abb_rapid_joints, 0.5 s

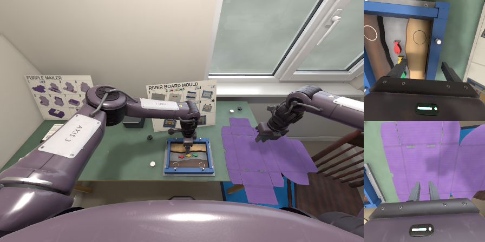R joints 109 71 -126 100 -71 3 -62, 438 -409 133, 0 0 -100, -1 -100 0, 22. L joints 84 0 -115 74 -64 1 74, 463 -33 38, 0 0 -100, 100 -1 0, 93. Torso joints 746. Base. Head 0 52. Camera 131 -3 690, 61 0 -79, 0 -100 0
T_ROB_R: MoveAbsJ [108.7,71.3,-126.1,99.7,-70.7,2.5,-62.4], vmax, fine, tool0;
T_ROB_R: g_MoveTo 22.1;
T_ROB_L: MoveAbsJ [84.3,0.4,-115.5,73.6,-63.9,1.4,74.2], vmax, fine, tool0;
T_ROB_L: g_MoveTo 92.6;
Set_torso [746.1];
Set_base [0.0,0.0,0.0];
Set_head [0.0,52.1];

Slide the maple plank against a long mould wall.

T_ROB_R: MoveAbsJ [108.7,71.2,-126.1,99.6,-70.6,2.6,-62.4], vmax, fine, tool0;
T_ROB_L: MoveAbsJ [84.3,0.1,-115.4,72.6,-64.0,1.7,73.6], vmax, fine, tool0;
Set_base [-0.1,0.0,0.0];
